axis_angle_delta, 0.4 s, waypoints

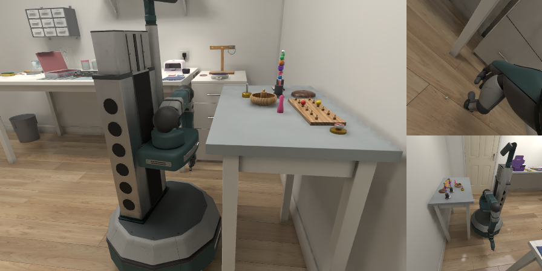R -21 479 183, 0 0 -100, -14 99 0, 14, tips 17 27 106, 17 67 107, 6 44 74. Base. Camera 477 -845 1033, -27 88 -39, 96 28 -3

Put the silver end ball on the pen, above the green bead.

position: -0.9 1.0 -15.1; rotation: -0.14 -0.11 0.98 1.0; gripper: 1.4; thumb: 0.0 -0.1 0.1; index: 0.0 0.0 0.0; middle: 0.0 0.0 0.0
base: 0.0 0.0 0.0
